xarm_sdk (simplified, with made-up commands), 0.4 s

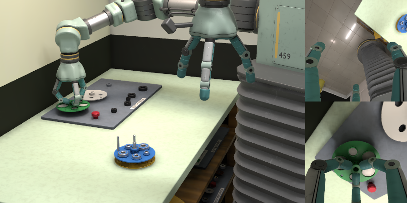R 353 -687 837, 0 0 -100, -65 76 0, 18, tips 0 -17 131, 15 8 132, -15 9 131. L 518 44 1121, 0 0 -100, 0 -100 0, 142, tips 0 82 147, 71 -41 147, -71 -41 147. Base. Camera 1269 656 1430, -65 -68 -34, -72 69 -1
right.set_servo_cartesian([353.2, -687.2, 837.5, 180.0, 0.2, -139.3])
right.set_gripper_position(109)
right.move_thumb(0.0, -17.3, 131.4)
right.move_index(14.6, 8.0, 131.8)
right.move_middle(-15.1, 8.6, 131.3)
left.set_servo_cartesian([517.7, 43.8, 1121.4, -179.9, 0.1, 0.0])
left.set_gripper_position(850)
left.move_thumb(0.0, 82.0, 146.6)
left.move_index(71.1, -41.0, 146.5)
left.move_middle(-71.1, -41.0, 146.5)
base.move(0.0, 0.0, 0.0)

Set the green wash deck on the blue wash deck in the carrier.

right.set_servo_cartesian([370.4, -599.7, 863.2, 180.0, 0.1, -155.6])
right.set_gripper_position(19)
right.move_thumb(0.0, -11.5, 127.8)
right.move_index(5.7, 3.9, 126.7)
right.move_middle(-6.7, 3.9, 125.9)
left.set_servo_cartesian([517.5, 44.3, 1121.6, -179.9, 0.1, 0.1])
base.move(-0.1, -0.1, 0.0)
